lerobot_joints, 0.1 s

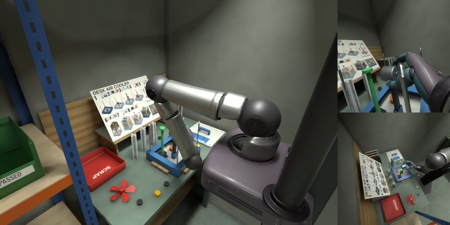R joints -7 87 -8 118 51 -101 71, 460 -155 186, 89 -25 -39, 1 -83 56, 45, tips 14 16 124, 23 76 126, 6 77 125, -10 43 56, -22 42 51. Torso joints 922. Base. Camera -20 521 735, 55 -70 -46, -78 -63 1
{"j1.pos": -6.7, "j2.pos": 86.5, "j3.pos": -7.7, "j4.pos": 118.1, "j5.pos": 51.4, "j6.pos": -101.2, "j7.pos": 71.2, "grip.pos": 47, "thumb_x.pos": 14.1, "thumb_y.pos": 15.9, "thumb_z.pos": 124.3, "index_x.pos": 23.3, "index_y.pos": 75.6, "index_z.pos": 125.5, "middle_x.pos": 5.6, "middle_y.pos": 76.5, "middle_z.pos": 125.1, "ring_x.pos": -9.9, "ring_y.pos": 43.2, "ring_z.pos": 56.0, "little_x.pos": -21.9, "little_y.pos": 41.6, "little_z.pos": 50.7, "t1.pos": 921.7, "forward.pos": 0.0, "left.pos": 0.0, "turn_left.pos": 0.0}

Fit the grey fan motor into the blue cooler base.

{"j1.pos": -6.5, "j2.pos": 87.5, "j3.pos": -7.6, "j4.pos": 117.0, "j5.pos": 51.5, "j6.pos": -101.1, "j7.pos": 71.0, "grip.pos": 32, "thumb_x.pos": 18.6, "thumb_y.pos": 53.9, "thumb_z.pos": 112.3, "index_x.pos": 21.6, "index_y.pos": 56.3, "index_z.pos": 121.3, "middle_x.pos": 5.4, "middle_y.pos": 57.9, "middle_z.pos": 118.9, "ring_x.pos": -10.2, "ring_y.pos": 42.7, "ring_z.pos": 55.8, "little_x.pos": -21.3, "little_y.pos": 41.2, "little_z.pos": 51.0, "t1.pos": 921.8, "forward.pos": 0.0, "left.pos": 0.0, "turn_left.pos": 0.0}
